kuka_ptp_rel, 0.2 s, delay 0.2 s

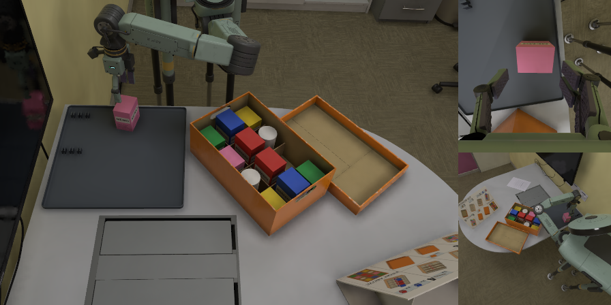R joints 3 110 72 117 64 97 -2, 387 -362 163, 0 0 -100, -84 54 0, 80. Torso joints 554. Base. Camera 1389 -469 1098, -55 28 -79, 37 93 6

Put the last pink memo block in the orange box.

; hold
